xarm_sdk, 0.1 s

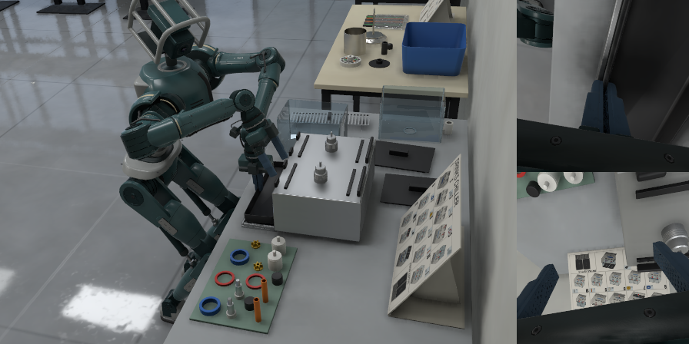R 482 -346 283, 48 -13 -87, 3 99 -13, 110. L 349 -131 36, 5 -3 -100, 100 -2 5, 2. Base. Camera 852 -1670 1158, -26 80 -55, 96 27 -7
right.set_servo_cartesian([481.6, -345.7, 283.0, -171.2, 28.9, -177.5])
right.set_gripper_position(850)
left.set_servo_cartesian([348.7, -130.8, 35.6, 177.1, 1.6, 88.9])
left.set_gripper_position(19)
base.move(0.0, 0.0, 0.0)

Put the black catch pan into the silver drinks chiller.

right.set_servo_cartesian([481.1, -345.8, 283.3, -171.2, 28.9, -177.5])
left.set_servo_cartesian([350.9, -132.1, 30.6, 179.5, 0.8, 89.0])
left.set_gripper_position(0)
base.move(0.0, -0.1, 0.0)
